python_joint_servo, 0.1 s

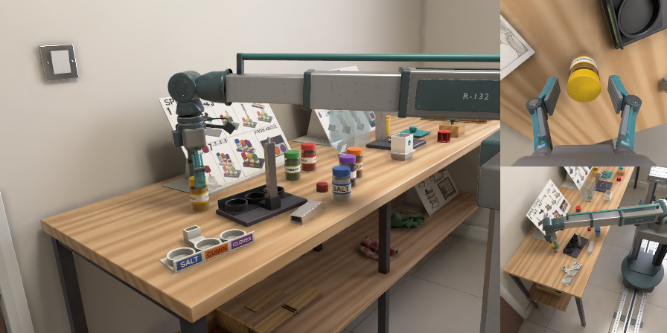R joints 61 94 172 157 0 -94 -31, 428 -690 80, 0 0 -100, 50 87 0, 66. Torso joints 623. Base. Camera 1072 121 391, -69 -67 -27, -68 73 -7
arm.servo_j([1.069, 1.641, 0.172, 0.157, -0.002, -1.644, -0.545])
arm.gripper.move(0.066)
torso.move(0.623)
base.move(0.000, 0.000, 0.000)

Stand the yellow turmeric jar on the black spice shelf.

arm.servo_j([1.069, 1.630, 0.171, 0.155, 0.000, -1.625, -0.546])
arm.gripper.move(0.026)
